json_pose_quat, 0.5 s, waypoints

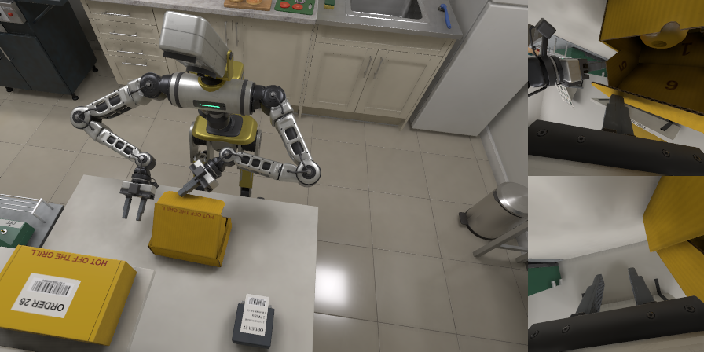R 473 -226 117, 93 -1 -36, 1 100 1, 40. L 389 -52 190, 66 -69 -29, 72 69 0, 0. Base. Camera 899 276 1118, -56 -5 -83, -13 99 4
{"right": {"position": [0.473, -0.226, 0.117], "rotation": [0.566, 0.008, 0.824, -0.002], "gripper": 0.040}, "left": {"position": [0.389, -0.052, 0.190], "rotation": [0.547, 0.314, 0.740, -0.233], "gripper": 0.000}, "base": [0.000, 0.000, 0.000]}

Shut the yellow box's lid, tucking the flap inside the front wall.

{"right": {"position": [0.510, -0.225, 0.125], "rotation": [0.297, 0.012, 0.955, 0.008], "gripper": 0.047}}
